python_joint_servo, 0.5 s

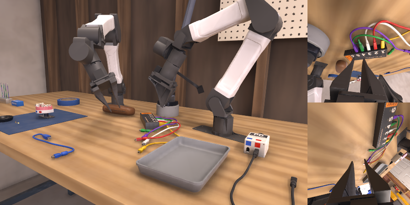R joints 43 27 85 56 60 -14, 297 25 77, -20 49 -85, -82 38 42, 29. L joints 80 -27 137 44 101 15, 119 88 75, 26 -39 -88, 88 47 5, 22. Camera 702 633 226, -69 -71 -18, -72 69 2
right.servo_j([0.753, 0.464, 1.479, 0.981, 1.054, -0.244])
right.gripper.move(0.029)
left.servo_j([1.398, -0.478, 2.397, 0.764, 1.762, 0.259])
left.gripper.move(0.022)

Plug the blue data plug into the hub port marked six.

right.servo_j([0.676, 0.788, 0.886, 1.275, 1.296, -0.693])
right.gripper.move(0.023)
left.servo_j([1.274, -0.454, 2.283, 0.858, 1.470, -0.355])
left.gripper.move(0.025)
